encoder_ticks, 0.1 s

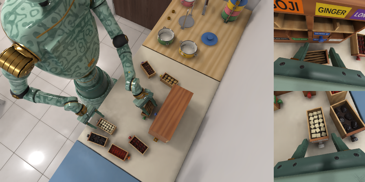R joints -28 19 -9 125 13 -60 38, 328 -257 39, 66 1 -75, 1 -100 0, 73. L joints 37 -5 -48 69 15 -71 61, 576 -39 92, 67 -14 -73, -20 -98 0, 64. Torso joints 412. Base. Camera 656 -299 1090, -20 30 -93, 86 51 -2
1735,2267,1951,3466,2199,1371,2478,73,2473,1994,1497,2833,2217,1238,2739,64,412,0,0,2048

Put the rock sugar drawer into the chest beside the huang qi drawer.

1751,2263,1944,3430,2189,1396,2472,73,2486,2095,1457,2891,2364,1341,2551,72,412,0,0,2048
